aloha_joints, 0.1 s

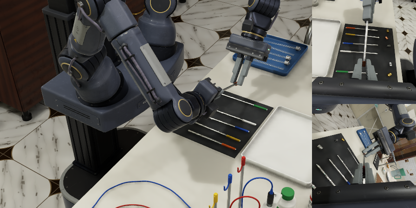R joints -3 33 -25 99 59 84 157, 459 -123 117, -1 94 -34, 40 32 86, 5. L joints 30 51 67 100 -38 50 -43, 459 -6 85, 0 -63 -78, -100 -1 0, 9. Torso joints 398. Camera 938 -1023 896, -47 62 -62, 82 57 -5
[0.515, 0.893, 1.168, 1.754, -0.662, 0.881, -0.750, 0.08, -0.057, 0.573, -0.432, 1.732, 1.032, 1.460, 2.745, 0.05, 0.398]

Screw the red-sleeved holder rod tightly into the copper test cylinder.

[0.517, 0.894, 1.169, 1.754, -0.662, 0.881, -0.752, 0.00, -0.057, 0.572, -0.431, 1.733, 1.033, 1.458, 2.750, 0.14, 0.398]
